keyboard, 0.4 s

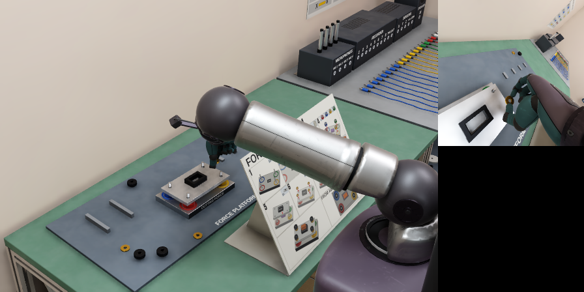R 2 869 1300, 0 100 2, 26 -2 97, 9, tips 18 30 107, 18 62 108, 6 45 63, -10 42 56, -22 42 51. Base. Camera 951, 1 53 85, 100 -1 0

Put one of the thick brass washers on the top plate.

> d5 f4 s7 e1 x9
